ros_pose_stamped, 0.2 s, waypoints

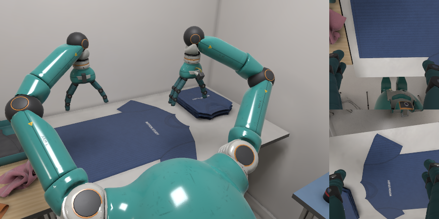R 381 -219 1132, 0 0 -100, 0 100 0, 126, tips 0 -75 146, 12 74 147, -12 74 147. L 552 146 1101, 0 0 -100, 0 -100 0, 126, tips 0 75 145, 12 -74 147, -12 -74 147. Base. Camera -320 231 1531, 79 -39 -48, -43 -90 3
right_pose: {position: {x: 0.3812, y: -0.2193, z: 1.1315}, orientation: {x: -0.001, y: -1.000, z: 0.000, w: 0.001}}
right_gripper: {position: 0.1261}
right_thumb: {thumb_x: 0.0000, thumb_y: -0.0749, thumb_z: 0.1456}
right_index: {index_x: 0.0115, index_y: 0.0736, index_z: 0.1467}
right_middle: {middle_x: -0.0115, middle_y: 0.0736, middle_z: 0.1467}
left_pose: {position: {x: 0.5522, y: 0.1456, z: 1.1012}, orientation: {x: 1.000, y: 0.001, z: 0.001, w: 0.001}}
left_gripper: {position: 0.1261}
left_thumb: {thumb_x: 0.0000, thumb_y: 0.0751, thumb_z: 0.1454}
left_index: {index_x: 0.0115, index_y: -0.0740, index_z: 0.1466}
left_middle: {middle_x: -0.0115, middle_y: -0.0740, middle_z: 0.1466}
base: {forward: 0.0000, left: 0.0000, turn_left: 0.000}

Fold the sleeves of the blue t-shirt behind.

right_pose: {position: {x: 0.3810, y: -0.2191, z: 1.1318}, orientation: {x: -0.001, y: -1.000, z: 0.000, w: 0.001}}
left_pose: {position: {x: 0.5521, y: 0.1459, z: 1.1016}, orientation: {x: 1.000, y: 0.001, z: 0.001, w: 0.001}}
base: {forward: 0.0262, left: -0.0274, turn_left: 0.000}
